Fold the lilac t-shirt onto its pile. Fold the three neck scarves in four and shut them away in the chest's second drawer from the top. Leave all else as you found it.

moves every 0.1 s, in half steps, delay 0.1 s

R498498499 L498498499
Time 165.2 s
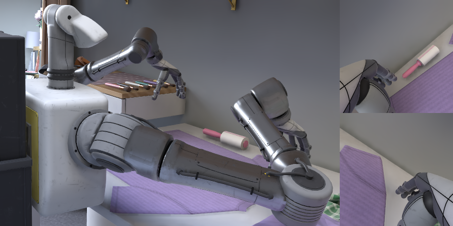C513 R588599553500600500582500558103t509490633i525612635m507613635r489613631e570584457 L505577661500600500418500442104t509510633i525388635m506387635r489387631e409570669

R497492492500504500500
R492484483501512498500
R484472471500520496500
R480464461500528496500e503456484
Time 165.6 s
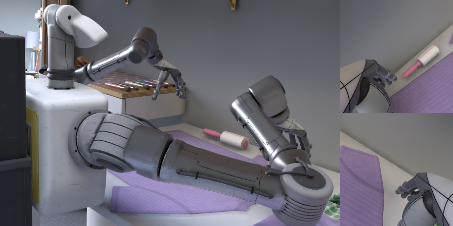C513 R587597551501600500585500552103t509490633i525612635m507613635r489613631e570583456 L505577661500600500418500442104t509510633i525388635m506387635r489387631e409570669

R477460457500532496500e502428475
R478456455499532497500e500418476
R478456455499532497500e496416479 Le504500500
R476456455497532497500e494416480
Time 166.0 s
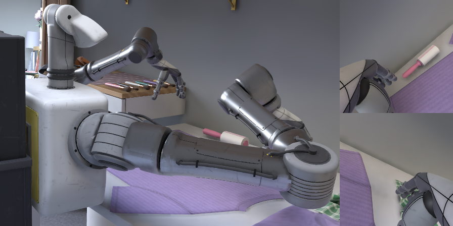C513 R583588542504600500595496531103t509490633i525612635m507613635r489613631e570570451 L505577661500600500418500442104t509510633i525388635m506387635r489387631e409570669

R476456455497532497500e490418483
R478456455499532497500e486422487
R476456455499534497500e484424486
R476456455497534497500e483426488
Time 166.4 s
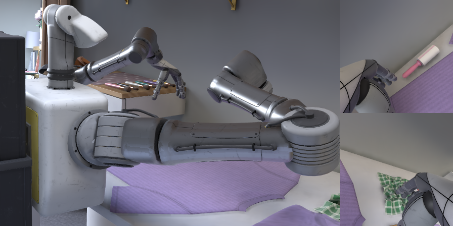C513 R578579532507600498600493506103t509490633i525612635m507613635r489613631e568552446 L505577661500600500418500442104t509510633i525388635m506387635r489387631e410571669

R478456455497532497500e479426488
R478456455499532497500e473424488
R476456455500534496500e464416486
R476456455498534495500e457410488
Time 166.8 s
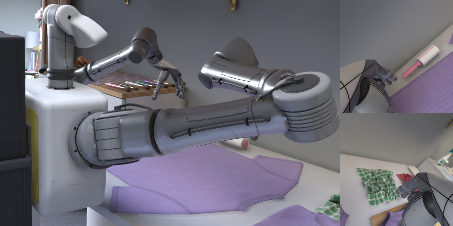C513 R574570522509599496598490481103t509490633i525612635m507613635r489613631e562535443 L505577661500600500418500442104t509510633i525388635m506387635r489387631e410571669

R476456455497532497500e453412488
R478456455499532497500e450418489
R478456455499534497500e446420489
R478456455497534497500e444426493
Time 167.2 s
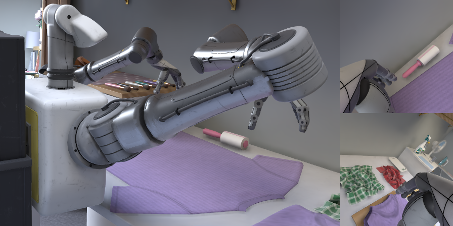C513 R569561512512599493589487457103t509490633i525612635m507613635r489613631e552516439 L505577661500600500418500442104t509510633i525388635m506387635r489387631e410571669

R476456455497534497500e442430494
R476456455497532497500e439432495
R479460462499528497500e446442498 L499498497
R484470471499522497500e458456501
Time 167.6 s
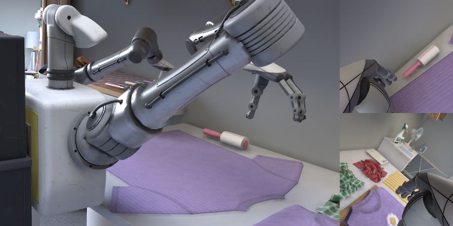C513 R565552502512599489576484437103t509490633i525612635m506613635r489613631e539502436 L505577661500600500418500442104t509510633i525388635m506387635r489387631e410571669

R491482481499514497500e474474504
R497492492498506499500
hold
R498498499
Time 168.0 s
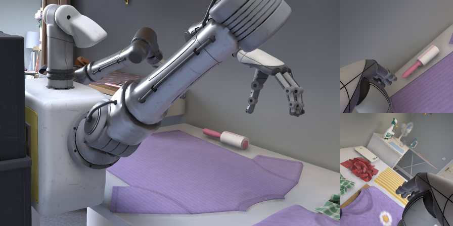C513 R563549499512599488570483430103t509490633i525612635m507613635r489613631e532496435 L505577661500600500418500442104t509510633i525388635m506387635r489387631e410571669

hold
R500502504500496500500t501503501i500496501m500496500r500496500 L497498501500502500500t501496501i500504501m500504500r500504500
R504508515499488502500t501507501i500493501m500493500r500493500 L500502504500506500500t501493501i500507501m500507500r500507500
R509516528501480503500t502510501i500491500m500490500r500490500 L504506511500512500500t501491500i500509500m500510500r500510500
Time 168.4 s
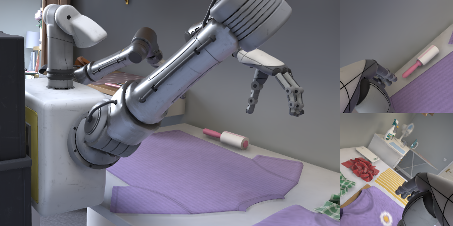C513 R563550500512599488571483432102t509492634i525609636m506610635r489611631e532495435 L505577661500600500418500443101t509507634i525391636m506390635r489389631e410571669

R513522539501474503500t502510500i500491499m500490500r500490500 L504508515500516500500t502490500i500509500m500510500r500510500
R517526545500470504500t501509499i500490499m500489500r500490500 L503508517501518498500t502490500i500510500m500511500r500510500
R516526547502466505500t501509500i500490500m500489500r500490500 L503510517501520498500t502490500i500510500m500511500r500510500
R516526547503466503500t501509500i500490500m500489500r500489500 L505510518500520500500t502490500i500510500m500511500r500511500
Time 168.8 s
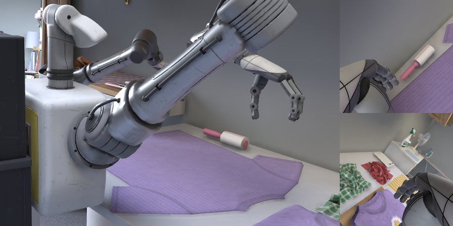C513 R567555510511599490584485448075t511505634i525596635m506597635r489597631e536496439 L506579665500600500411500454075t511495634i525404636m506403635r489403631e408572669

R517526545503468503500t502510500i500494500m500490500r500489500 L505508518500518500500t502490500i500509500m500510500r500511500
R516526547503468503500t501508500i500495500m500495500r500495500 L503508517500518500500t501497500i500504500m500505500r500505500
R516526547503468503500t500503500i500495500m500496500r500496500e517510512 L503508517501520498500t500497500i500504500m500504500r500504500
R517526545503468503500t500498500i500499500m500499500e517510512 L505508518501520498500t500501500i500501500m500501500
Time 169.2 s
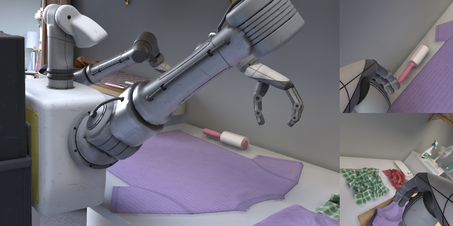C513 R571561520510599493595489470054t513516634i525587635m506586635r489586631e540499442 L507582669500600500405500468056t513485634i525413636m506414635r489414631e406574669

R517526545503468503500t500508499i500496500m500496499e519514511 L505510518500518500500t500491499i500506499m500503499
R518526548505466504500t500501500i500499500m500499500e519516511 L504510515500518500500t500499500i500502500m500501500
R518526548505466504500t500504500i500497500m500499500 L503510517500518500500t500497500i500502500m500501500
R517526545503468503500t500498500i500501500m500501500 L503508517500518500500t500502500i500499500m500499500
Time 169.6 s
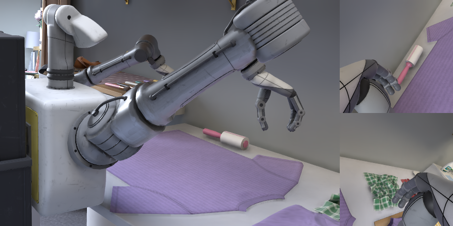C513 R575567531507600496600492495048t513519634i525584635m506583635r489584631e544501445 L509584673500600500402500482049t513481634i525417636m506416635r489416631e406576669

R517526545503468503500i500501500m500501500 L505508518500520500500i500499500
R516526547502468505500i500501500 L505508518500520500500t500501500
R518526548502468505500 L506508516501518498500
R518526548503466503500 L503508517501518498500
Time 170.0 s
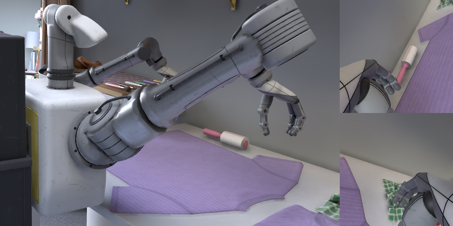C513 R578573542504600497598497519050t513517634i525584635m506584635r489584631e548504449 L510586678500600500400500497051t513483634i525416636m506416635r489416631e408577669

R517526545505468504500 L503510517500518500500
R517526545505468504500 L503508517500520500500
R518526548503468503500e519516526 L505508518500520500500
R519524550503468503500e518512532 L506508516500518500500
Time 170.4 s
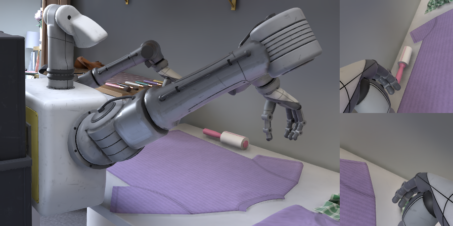C513 R583580554501600499589500545050t513517634i525584635m506584635r489584631e554509455 L511589682500600500401500514051t513483634i525416636m506416635r489416631e411578669

R518522554504468502500 L504508515502518501500
R516520557503468499500 L503508517502518501500
R517518560503468499500 L505510518500520500500
R517518560502468501500 L505510518500520500500
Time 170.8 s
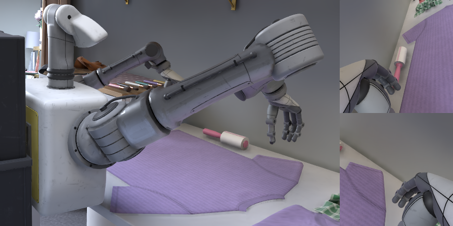C513 R586585565500600499578501563050t513517634i525584635m506584635r489584631e557511461 L512591686500600500404500526051t513483634i525416636m506416635r489416631e414578669

R517518560502466501500 L504508515500518500500
R517518560503466499500 L504508515501518498500
R517518560503468499500e514518557 L504512515500518500500
R517518560503468499500e511518560 L506516511502518501500
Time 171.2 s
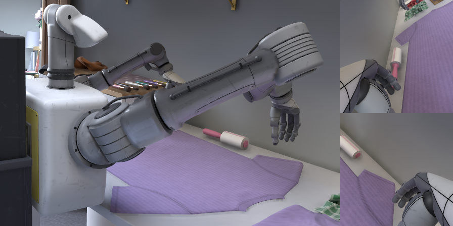C513 R590589579500600499559501581050t513517634i525584635m506584635r489584631e560515471 L514594690500600500409500540051t513483634i525416636m506416635r489416631e419578668

R517516560503468499500 L506522507502520501500
R517518560503468499500 L504522506500520500500
R517518560503468499500 L504522506500518500500
R517518560503468499500 L505524504500518500500
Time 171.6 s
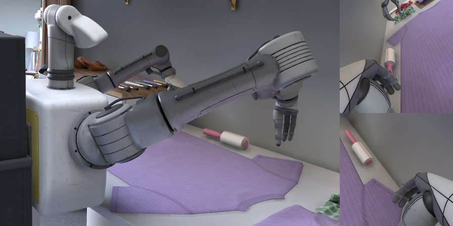C513 R594594593500600499537501593050t513517634i525584635m506584635r489584631e563520484 L515599693500600500416500554051t513483634i525416636m506416635r489416631e425579667

R517518560501470498500 L504524506500520500500
R517520560501468498500 L504524506502520501500
R516524557503468499500 L504524506502518501500
R517536551502468501500 L505524504500518500500
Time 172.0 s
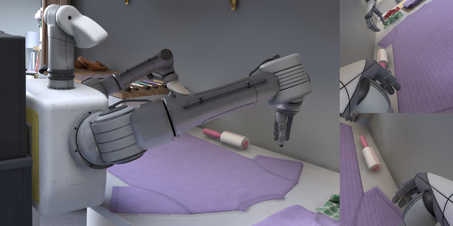C513 R598598607500600499513501599050t513517634i525584635m506584635r489584631e566532498 L516605695500600500425500566051t513483634i525416636m506416635r489416631e431579666

R517552545500468500500 L505524504500518500500
R514556537501474498500 L505520504502516501500
R510544526501480498500 L503514503502512501500
R507526514501488498500 L502508501500508500500
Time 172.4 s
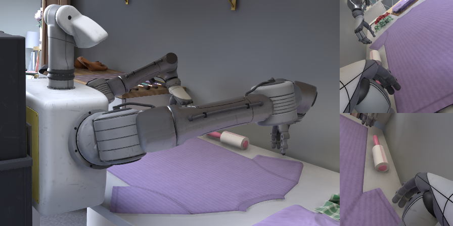C513 R601609617499600500491500600050t513517634i525584635m506584635r489584631e566548513 L517610696500600500434500575051t513483634i525416636m506416635r489416631e437579665

L501504498
R498500499
hold
R498498499
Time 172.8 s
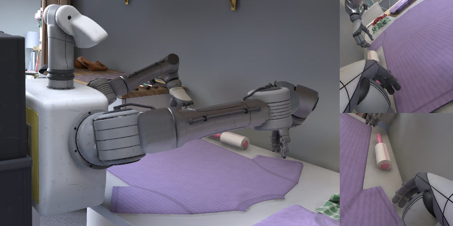C513 R602612618500600500488500599050t513517634i525584635m506584635r489584631e564553518 L517611696500600500435500576051t513483634i525416636m506416635r489416631e439579664

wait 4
R497500497 L502502496
R498504495e499502506 L505504494500502500500
R500510496e498504505 L507510490500504500500
R500514496 L509514491
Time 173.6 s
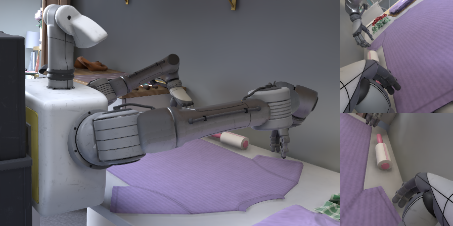C513 R601612618500600500488500599050t513517634i525584635m506584635r489584631e565552517 L518612696500600500436500577051t513483634i525416636m506416635r489416631e439579664

R500516496 L510516491500502500500
R499516497 L509518491500504500500
R498516499 L505520494
R497514501 L501522498
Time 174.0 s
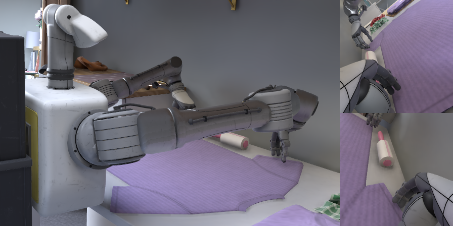C513 R602615617500600500488500599050t513517634i525584635m506584635r489584631e565554517 L520614694500600501438500578051t513483634i525416636m506416635r489416631e441580663

R498512504 L497522503
R498510504 L496518505
L494516504
R496500505 L494512504
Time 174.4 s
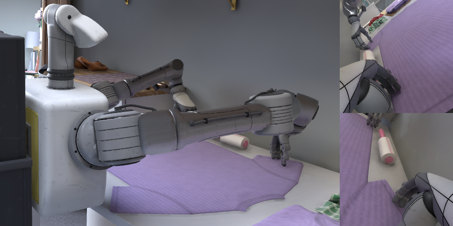C513 R602618616500600500488500599050t513517634i525584635m506584635r489584631e565556517 L521617693500600501438500579051t513483634i525416636m506416635r489416631e442582663

hold
Ri500499500
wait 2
R495500506
R493500510t500500501
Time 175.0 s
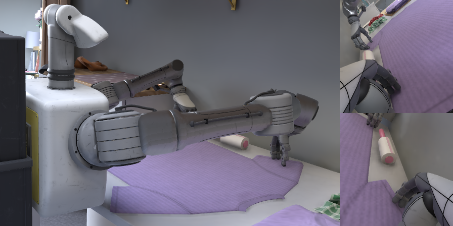C513 R602618616500600500488500599050t513517634i525584635m506584635r489584631e565556517 L521617693501600501439500579051t513483634i525416636m506416635r489416631e441582663

hold
R495500506m500500501
Rt500501500
Rt500502500i500501500
hold
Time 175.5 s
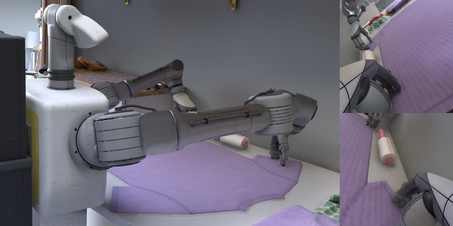C513 R602618617500600500488500599050t513517635i525583635m506583636r489584631e565556518 L521617693501600501439500579051t513483634i525416636m506416635r489416631e441582663

Le500486504
Rt500501499m500501500 Le491468509
Rt500501499 L497504503500500500500
hold
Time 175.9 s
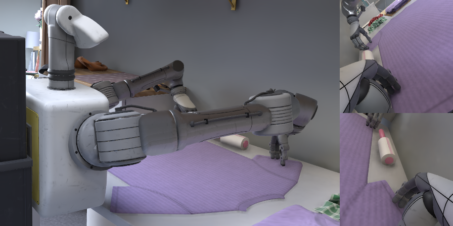C513 R602618617500600500488500599049t513518634i525584635m506583636r489584631e565555518 L521618692500600501439500579051t513483634i525416636m506416635r489416631e441582663

Rm500501500
hold
R497500503t500499500
Rm500501500 L497502501
L502498496
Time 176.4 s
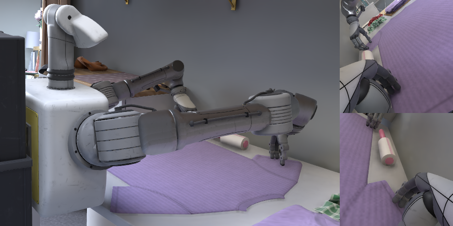C513 R601618617500600500488500599050t513518634i525584635m506584635r489584631e565556518 L521618692500600501439499579051t513483634i525416636m506416635r489416631e441582663

Rm500501500 L502494495
L503494493
L501496494
hold
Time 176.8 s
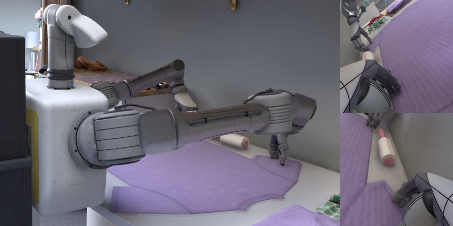C513 R601618618500600500488500599050t513517634i525584635m506584635r489584631e565555518 L523616691500600501439499579051t513483634i525416636m506416635r489416631e441582663

hold
hold
L500492496500498500500
L502482490500494500500
L502472486500492500500
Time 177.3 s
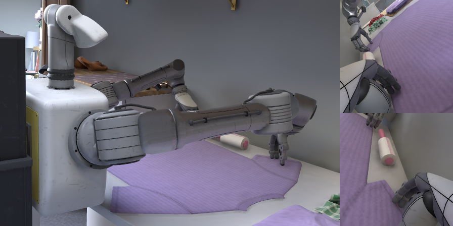C513 R601618618500600500488500599050t513517634i525584635m506584635r489584631e565555517 L523616690500600501438499579051t513483634i525416636m506416635r489416631e441582663

L504464480500490500500
L505460478498490499500
L504462480498490499500
L503470484500490500500
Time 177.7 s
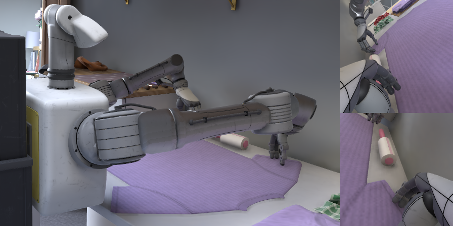C513 R601618618500600500488500599050t513517634i525584635m506584635r489584631e565555517 L524609687500600500433500574051t513483634i525416636m506416635r489416631e439580664

L504478486500494500500
L501488492
hold
hold
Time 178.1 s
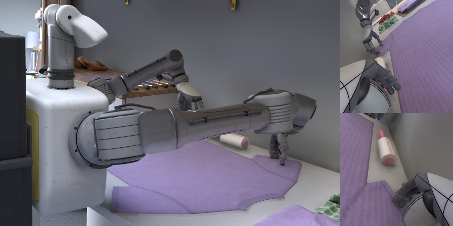C513 R601618618500600500488500599050t513517634i525584635m506584635r489584631e565555517 L525604685500600500429500571051t513483634i525416636m506416635r489416631e438579664

Rm500502501 L499498497500498500500
Ri501500501
Le499486502
Le490466507
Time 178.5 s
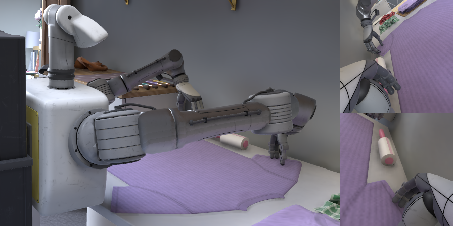C513 R601618618500600500488500599050t513517634i525584636m506584635r489584631e565555517 L525604685500600500429500570051t513483634i525416636m506416635r489416631e437580664

L500498496e487448510
Rm501501500 Le488442508
Ri500500499 Le491446505
Le500446500
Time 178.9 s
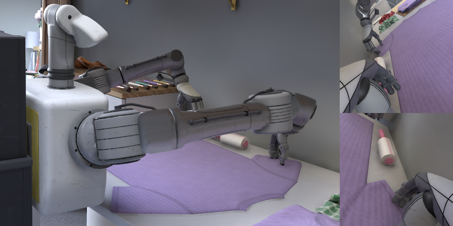C513 R601618618500600500488500599050t513517634i525584636m507585635r489584631e565555517 L525604684499600500429499570051t513483634i525416636m506416635r489416631e433569666

Ri499500499 Le503444497
Rm499500500 Le504440495
Le507404494
Le507426490
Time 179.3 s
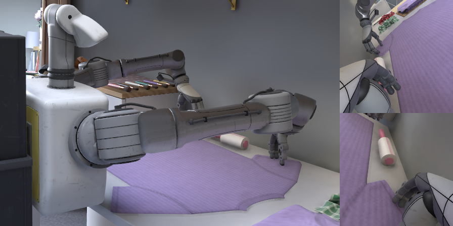C513 R601618618500600500488500599050t513517634i525584635m507584635r489584631e565555517 L525605685499600500429500570051t513483634i525416636m506416635r489416631e432560667

Ri500500501m500501501 Le516448489
Le521452487
Le517472490
hold
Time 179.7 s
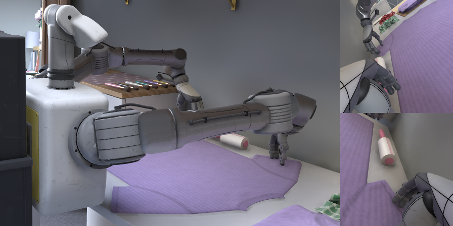C513 R601618618500600500488500599050t513517634i524584636m506584636r489584631e565555517 L525604685500600500429500570051t513483634i525416636m506416635r489416631e433545665

L499498497
hold
Ri501501499
L499498497
L497502501
L495508506
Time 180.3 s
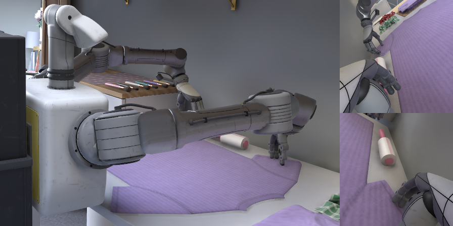C513 R601618618500600500488500599050t513517634i525584635m507584636r489584631e565555517 L525604685500600500429500570051t513483634i525416636m506416635r489416631e433544664

L492514512
L490516517
Ri499500501m500502500 L489518519
L487520518e515514500
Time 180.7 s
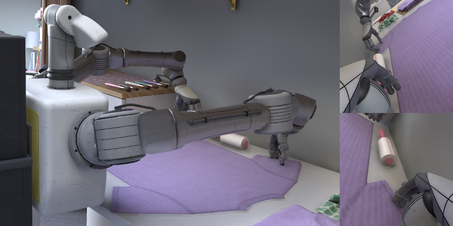C513 R601618618500600500488500599050t513517634i525584635m507584636r489584631e565555517 L523608688500600500429500570051t513483634i525416636m506416635r489416631e433546665

L487520518
L489520519
L492526512
Rm500501500 L497530503
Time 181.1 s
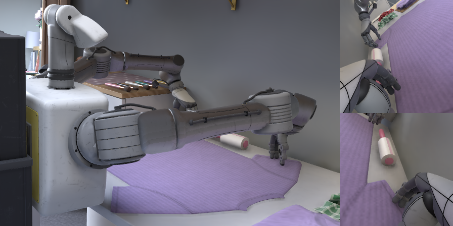C513 R601618618500600500488500599051t513517634i525584636m506584635r489584631e565555517 L521613693500600500429500570051t513483634i525416636m506416635r489416631e434549665

L499524497
Ri501500499 L500516496
L500508496
L499502497
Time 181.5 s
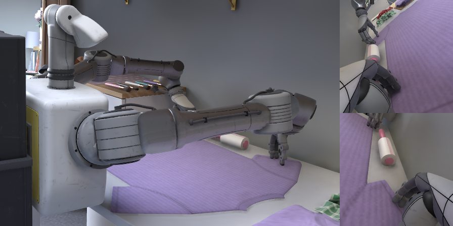C513 R601618618500600500488500599050t513517634i525584635m506584635r489584631e565555517 L521618693500600500429500570051t513483634i525416636m506416635r489416631e435552665

hold
Ri499500501
Rt500501501m500500501r500499500 Lt500499501i500501500r500501500
Rt501504500i500496500m500496500r500495500 Lt501496500i500505500m500504500r500505500
Rt501505500i500495500m500495500 Lt501495500
Rt501505500i500495500m500495500r500495500 Lt501495500i500505500m500504501r500505500
Rt501504500i500495500m500495500r500495500 Lt501496500i500505500m500504501r500505500
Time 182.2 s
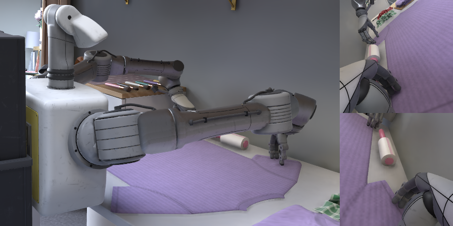C513 R601618618500600500488500599045t514520634i525581635m506581635r489580631e565555517 L521618693500600500429500570046t513480634i525419636m506419635r489419631e435552665

Rt501504500i500495500m500495500r500495500 Lt501496500i500505500m500505500r500505500
Rt501504500i500495500m500495500r500495500 Lt501496500i500506500m500506500r500505500
Rt501504500i500495500m500495500r500495500 Lt501496500i500506500m500506500r500505500
Rt501504500i500494500m500495500r500495500 Lt501496500i500506500m500505500r500505500
